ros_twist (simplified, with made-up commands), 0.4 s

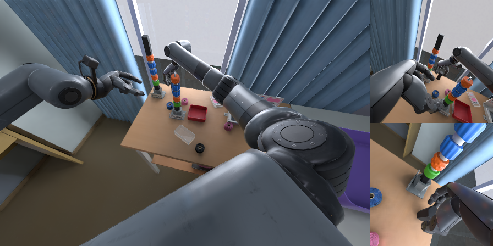R 725 -264 66, -15 -14 -98, 72 66 -20, 44, tips 17 16 124, 26 77 125, 6 76 125, -13 40 67. L 522 -48 267, -12 -77 -63, -99 7 10, 33, tips 17 -12 124, 27 -80 125, 6 -44 75, -13 -40 67. Base. Head -27 56. Camera 113 -33 579, 50 -26 -83, -46 -89 0

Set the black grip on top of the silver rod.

right_twist: {linear: {x: -0.001, y: -0.002, z: 0.002}, angular: {x: 0.00, y: 0.00, z: 0.00}}
right_gripper: {position: 0.040}
right_thumb: {thumb_x: 0.000, thumb_y: 0.007, thumb_z: 0.000}
right_index: {index_x: -0.001, index_y: -0.008, index_z: 0.000}
right_middle: {middle_x: 0.000, middle_y: -0.008, middle_z: 0.000}
right_ring: {ring_x: 0.000, ring_y: 0.000, ring_z: 0.000}
left_twist: {linear: {x: 0.000, y: 0.000, z: 0.000}, angular: {x: 0.00, y: 0.00, z: 0.00}}
left_gripper: {position: 0.034}
left_thumb: {thumb_x: 0.000, thumb_y: 0.000, thumb_z: 0.000}
left_index: {index_x: 0.000, index_y: 0.000, index_z: 0.000}
left_middle: {middle_x: 0.000, middle_y: 0.000, middle_z: 0.000}
left_ring: {ring_x: 0.000, ring_y: 0.000, ring_z: 0.000}
cmd_vel: {linear: {x: 0.000, y: 0.000}, angular: {z: 0.000}}
head: {pan: 0.00, tilt: 0.00}
